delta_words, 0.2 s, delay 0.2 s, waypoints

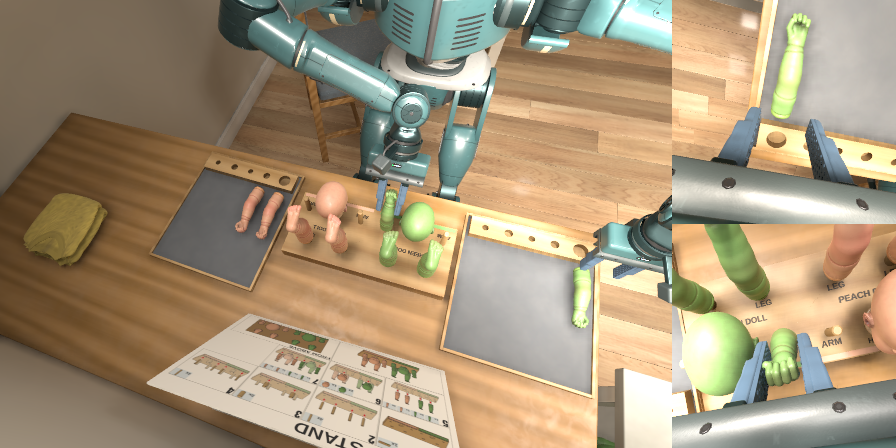R 56 637 349, -16 89 -43, -94 -1 33, 28. L 444 658 212, 0 100 -1, -95 0 32, 46. Base. Camera 755, -8 90 44, 100 8 0

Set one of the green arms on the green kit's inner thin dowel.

R right 0 tipaway 0 open 12 L right 0 tipaway 0 B500500500
